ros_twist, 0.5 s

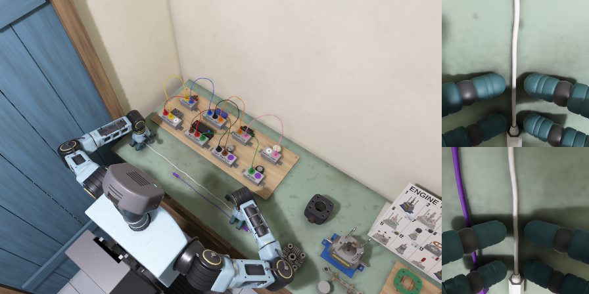R 382 -164 -6, 0 -7 -100, 100 -3 0, 12, tips 19 -14 109, 19 14 109, -19 14 109, -19 -15 109. L 399 466 -6, 0 7 -100, -100 4 0, 12, tips 19 14 109, 19 -15 109, -19 -15 109, -19 14 109. Base. Camera -46 -428 1408, 40 34 -85, 61 -79 -3

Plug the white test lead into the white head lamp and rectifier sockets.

right_twist: {linear: {x: 0.001, y: -0.001, z: 0.000}, angular: {x: 0.00, y: 0.00, z: 0.00}}
right_gripper: {position: 0.002}
right_thumb: {thumb_x: 0.000, thumb_y: 0.012, thumb_z: 0.001}
right_index: {index_x: 0.000, index_y: -0.009, index_z: 0.000}
right_middle: {middle_x: 0.000, middle_y: -0.010, middle_z: 0.000}
right_ring: {ring_x: 0.000, ring_y: 0.010, ring_z: 0.000}
left_twist: {linear: {x: 0.000, y: 0.000, z: 0.000}, angular: {x: 0.00, y: 0.00, z: 0.00}}
left_gripper: {position: 0.002}
left_thumb: {thumb_x: 0.000, thumb_y: -0.012, thumb_z: 0.000}
left_index: {index_x: 0.000, index_y: 0.013, index_z: 0.001}
left_middle: {middle_x: 0.000, middle_y: 0.010, middle_z: 0.000}
left_ring: {ring_x: 0.000, ring_y: -0.010, ring_z: 0.000}
cmd_vel: {linear: {x: 0.000, y: 0.000}, angular: {z: 0.000}}
